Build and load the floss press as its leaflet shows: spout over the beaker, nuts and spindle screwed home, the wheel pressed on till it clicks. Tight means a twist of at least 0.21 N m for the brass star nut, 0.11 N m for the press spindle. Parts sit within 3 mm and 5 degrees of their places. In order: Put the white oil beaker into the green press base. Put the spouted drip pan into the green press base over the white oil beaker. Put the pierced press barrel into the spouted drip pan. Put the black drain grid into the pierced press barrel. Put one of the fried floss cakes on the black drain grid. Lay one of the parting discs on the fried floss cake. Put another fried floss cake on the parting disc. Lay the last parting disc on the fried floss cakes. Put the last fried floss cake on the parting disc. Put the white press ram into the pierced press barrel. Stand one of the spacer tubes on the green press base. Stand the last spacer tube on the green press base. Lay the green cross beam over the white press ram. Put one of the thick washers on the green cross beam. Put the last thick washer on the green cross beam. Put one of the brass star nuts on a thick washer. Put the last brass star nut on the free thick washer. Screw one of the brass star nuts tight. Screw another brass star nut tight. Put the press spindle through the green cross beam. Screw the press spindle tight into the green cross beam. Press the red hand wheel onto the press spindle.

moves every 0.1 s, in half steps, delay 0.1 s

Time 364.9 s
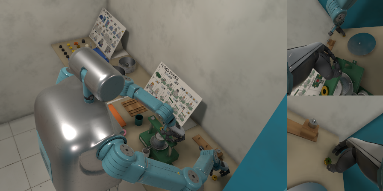C542 R633800431500600500599500510044t515517624i524576625m507577625e567723375 L569766456486599500401486496009t518470607i518438607m507455564e498717506

L500506500
hold
hold
hold
R500510500500498500500 L500500500
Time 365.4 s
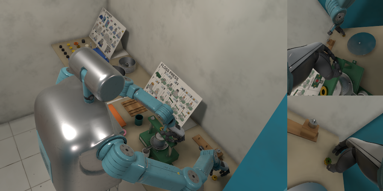C542 R633800431500600500599500510044t515517624i524576625m507577625e567723375 L569767456486599500401486496009t518470607i518438607m507455564e498718506

R499522498500496500500
R499534498500494500500
R500540500500494500500 Lt499497497i500504499
R500532500
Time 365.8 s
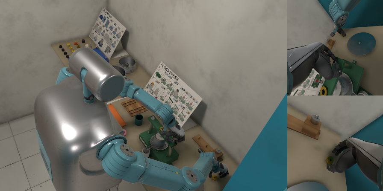C542 R633805431500600500599500513044t515517624i524576625m507577625e566725376 L569767456486599500401486496009t518470607i518438608m507455564e498718506

R500520500
R500510500
hold
hold
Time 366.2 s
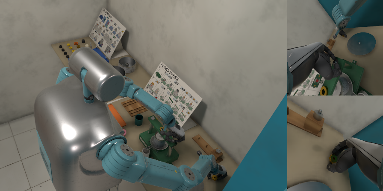C542 R633809431500600500599500514044t515517624i524576625m507577625e564727379 L568767456486599500401486496009t517470606i518437609m507455564e498718506

hold
Rt500505500i500495500m500495500 Lt500499499i501502499
Lt501500500i500501500
Ri500495500m500495500 Lt500501500i500499500
Rt500504500i500495500m500495500 Lt500502500i500498500
Ri500495500m500495500 Lt499503500i499497500
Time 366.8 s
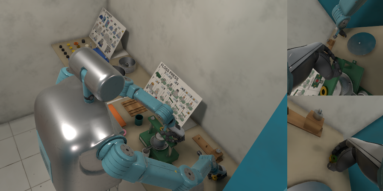C542 R633809431500600500599500514036t515521624i524572625m506572625e564727379 L568767456486599500401486496009t518470606i518437609m507455564e498718506

Rt500503500i500495500m500495500 Lt499508501i499492499m500501504
Rt500503500i500495500m500495500 Lt499508500i499491499m500501507
Rt500503500i500495500m500495500 Lm500501507
Rt500499500i500499500m500499500 Lm500500505
